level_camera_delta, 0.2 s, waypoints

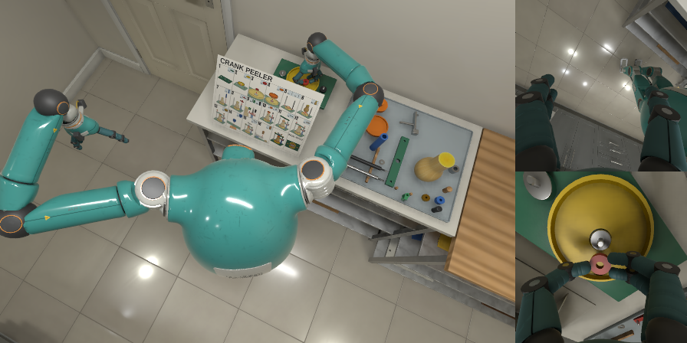R 215 1079 758, -1 100 -1, 93 1 37, 22, tips 0 -22 130, 12 16 131, -12 17 131. L -510 854 372, 0 100 0, 100 0 9, 126, tips 0 75 145, 12 -74 147, -12 -74 147. Base. Camera 1131, 0 95 30, 100 0 0

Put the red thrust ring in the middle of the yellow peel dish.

R494505521497500508486t500505498i500496499m500495499 L500500500501500500500 B500500500
